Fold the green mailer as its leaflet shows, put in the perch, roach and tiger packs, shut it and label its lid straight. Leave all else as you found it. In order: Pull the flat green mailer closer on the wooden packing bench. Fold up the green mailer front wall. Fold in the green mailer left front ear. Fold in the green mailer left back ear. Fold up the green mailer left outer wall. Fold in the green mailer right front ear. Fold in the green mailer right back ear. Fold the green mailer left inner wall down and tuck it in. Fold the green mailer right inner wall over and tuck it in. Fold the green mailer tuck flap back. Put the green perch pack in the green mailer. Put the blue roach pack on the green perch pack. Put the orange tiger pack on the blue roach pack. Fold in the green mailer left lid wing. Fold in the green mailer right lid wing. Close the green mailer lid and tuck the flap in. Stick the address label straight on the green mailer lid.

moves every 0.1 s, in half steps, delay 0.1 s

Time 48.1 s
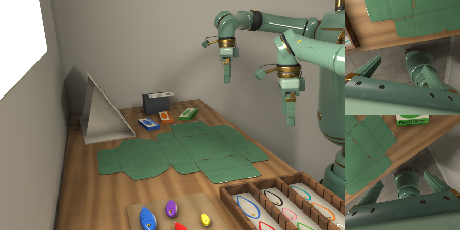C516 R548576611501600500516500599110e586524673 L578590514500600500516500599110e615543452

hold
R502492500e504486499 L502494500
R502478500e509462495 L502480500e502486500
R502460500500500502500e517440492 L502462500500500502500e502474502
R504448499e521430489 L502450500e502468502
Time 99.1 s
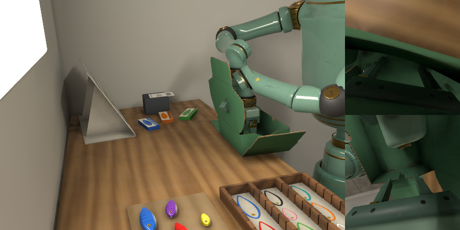C516 R553601579498600499402498483045e552539651 L553619546499600500477500597089e604572495

hold
hold
L511470480502500502497
L520428467507498505495
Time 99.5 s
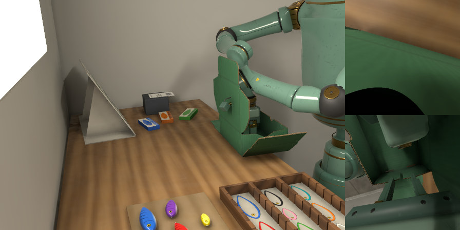C516 R553602579496600499402496483043e552539652 L553619545500600500477500597090e604572495

L523400460509498507500
L523396462509498505497e498450432
L523396462509498505500e501444435
L522400456509498507492e509444434
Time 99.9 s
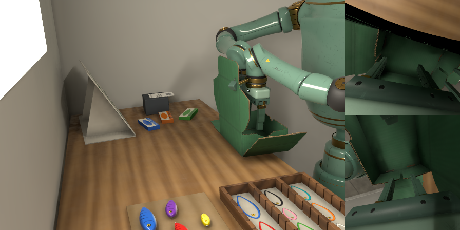C516 R553602579496600499402496483043e552539652 L558598538494600506476493597081e604565482

L523424436514498510500e540468426
L523454418520496513491e578500422
L521480402525496517500e609524428
L518496395525496519492e627534440
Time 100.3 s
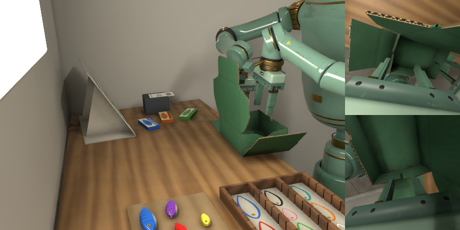C516 R553602579496600499402496483043e552539652 L562583523484597517475480595064e612558467

L517506393525496519500e635532453
L517506393525496521491e632522465
L517506393523494521500e626516478
L516508395523494521490e612514490
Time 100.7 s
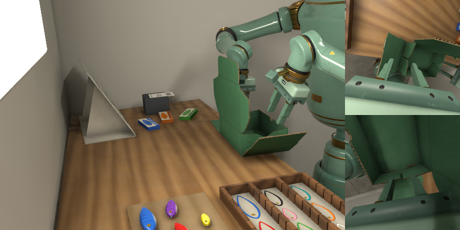C516 R553602579496600499402496483043e552539652 L566584500470589534477459588047e639564456

L512514399525496521500e598520506
L510528410525496523491e578534525
L502558441525494523500e556558553
L494586483523494521497e533576576
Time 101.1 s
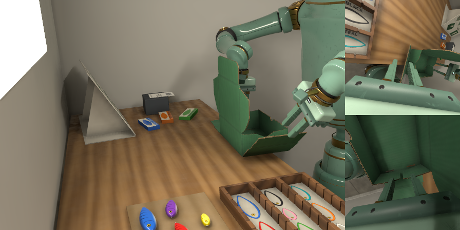C516 R553602579496600499402496483043e552539652 L569589480455575548483440578028e660569457

L486590528516496516500e516574583
L484574557512496510506e505560576
L486524560e498534545
L489476552502500502531
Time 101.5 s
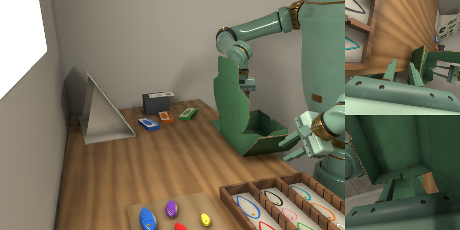C516 R553602579496600499402496483043e552539652 L567605486446564555487429569031e665583473

L487460552500500500500
L484470557500500500534
L478482560500500500500
L476494560500500500508e473516524
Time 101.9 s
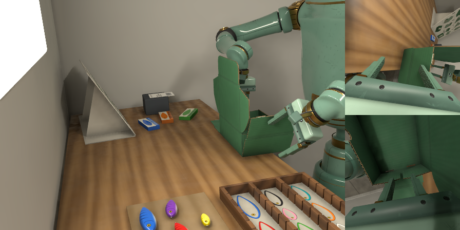C516 R553602579496600499402496483043e552539652 L565599496445564555487429570092e663585474

L474504562e472520532
L477508564500500500495e472520534
L479512564e477520536
L483514565498500498469e479520539
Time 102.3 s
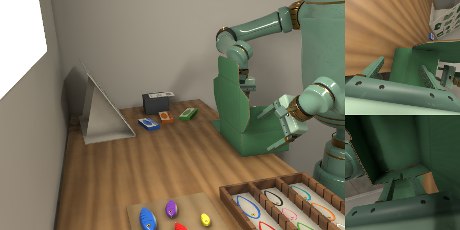C516 R553602579496600499402496483043e553539652 L559599511446564555487429570095e657588480

L485514565492500499500e477518538
L488514560486500498500e474514534
L491508540488500498500
L496504517
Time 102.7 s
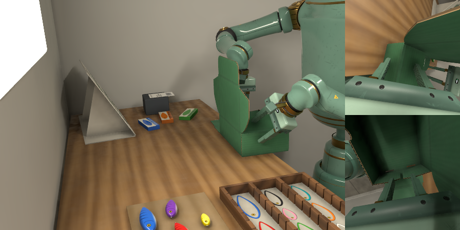C516 R553602579496600499402496482043e552539652 L556601523446567551487434574063e653592487

hold
hold
L499508504487502496497
L499512506473502494493
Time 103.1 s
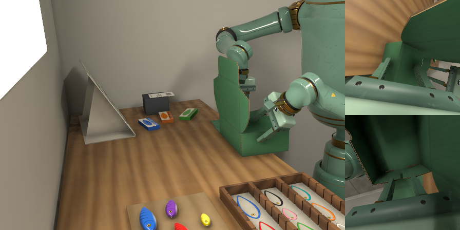C516 R553602579496600499402496482043e552539652 L556601524446569549486436575064e651592488

L497512506465500493500
L497510506467500495497
L498510502471502494500
L498512502475502495497e478500513
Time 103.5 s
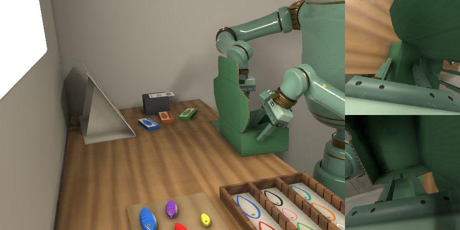C516 R553602579496600499402496483043e552539652 L556603524449580532484454587056e646591488

L498512502477500495500
L498512500477500495500
L498512500477502495500
L498512498475502495496
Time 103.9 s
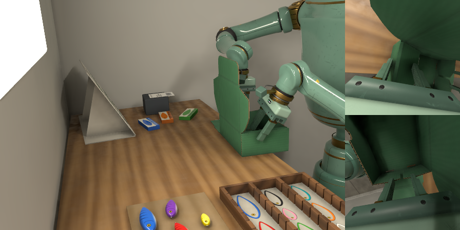C516 R553602579497600499402497483043e553539652 L556605525452586516483473595053e641591490

R498516502500500502500 L498512498475500493500
L498514498475500493494
L499520496471500494500
L499528496471500494493
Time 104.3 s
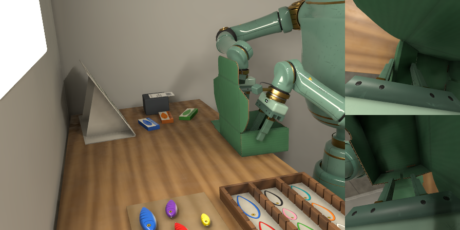C516 R553602579496600499402496483044e553539652 L556606524455589499482492598044e637591493

L499528492485500496500
L501528492
L501532490494500497500
L501528490481500497496
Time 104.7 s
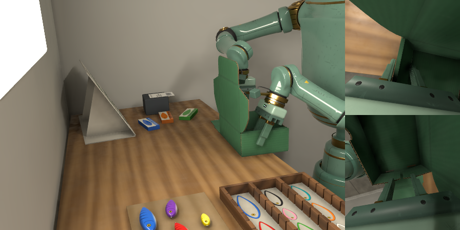C516 R553602579496600499402496482043e553539652 L557612523457590490482502598037e636591494

L500516488473500496500
L502504486473500494487
L500500488483500496500
L499500496494500499490
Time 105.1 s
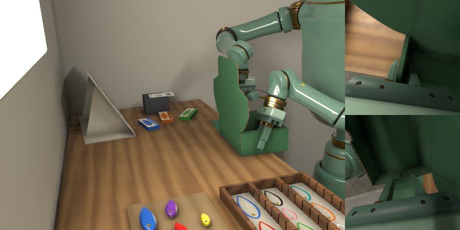C516 R553602579496600499402496482043e553539652 L557614520460588477483518597022e635592496

L500500498498500498490
L500502498498498498491
L500502498496498499491
L500504498496498499491
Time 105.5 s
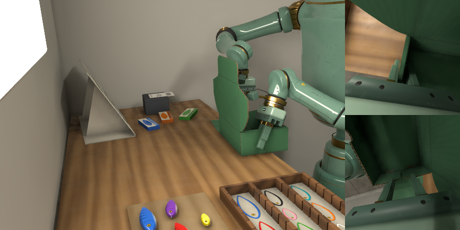C516 R553602579496600499402496482043e553539652 L557614520460588476483518597018e635592496

L500504500504500499500
L500506500510500503500
L498506500514498502500e509494477
L498506500514498502500
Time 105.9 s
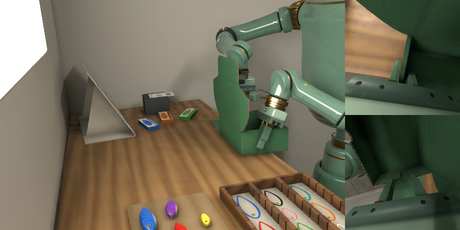C516 R553602579496600499402496482043e553539652 L557614520458589484483509598013e637591494

L498504498508498501500
hold
hold
L499510496498500500500
L499516496502500500500
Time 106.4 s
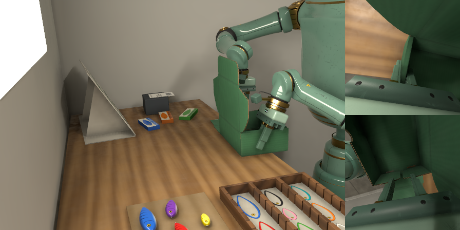C516 R553602579496600499402496482043e553539652 L557614521457590490482502598010e638591491

L499522496
L499522496502498500500
L500516498
hold
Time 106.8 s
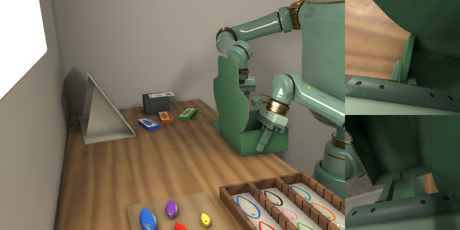C516 R553602579496600499402496483043e553539652 L557616521457590492482500598009e639590489

hold
hold
hold
R503488510496508501500
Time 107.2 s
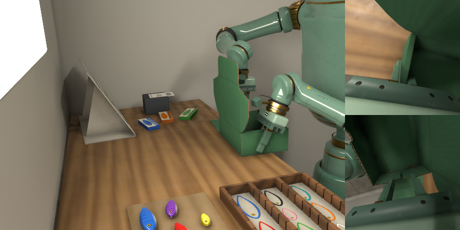C516 R553602579496600499402496483043e553539652 L557617521457590492482500598009e639590490

R509466519490518501495
R511462523484526502500
R510476525484532502497
R508488525484534500500
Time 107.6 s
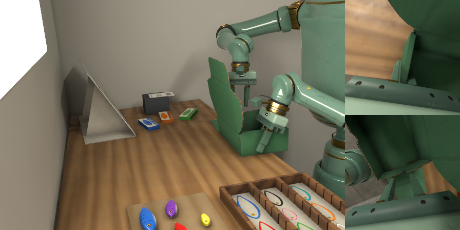C516 R555596583494599491400494497035e554537658 L557617521457590492482500598009e639591490

R506492525482532501497
R508492527482532501500
R508492527482534501497
R506494527482532501500
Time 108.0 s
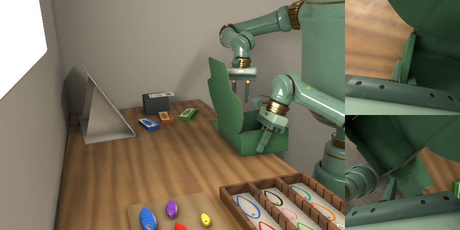C516 R556594589490598480403495523029e559537670 L557617521457590492482500598009e639590490

R506498529482532499497
R506502529481532497500
R506506531481530495497
R505510534479530493500
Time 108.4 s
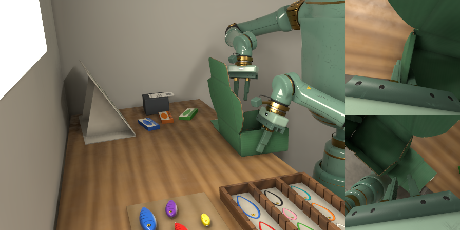C516 R558593595486594470411501546023e567538682 L557617521457590492482500598009e639590490

R503516536479530491496
R503518536478528489500
R503518534478528489497
R503518534476528489500
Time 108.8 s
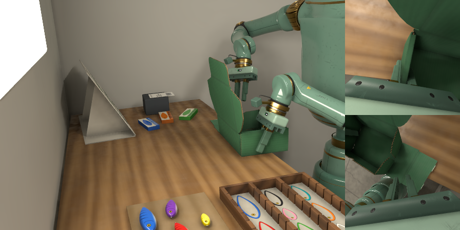C516 R558597603484590458424516562016e579537694 L557617521457590492482500598009e639590490

R503518536476528489497
R503518536478528489500
R503518536479528491497
R503518536479528491500
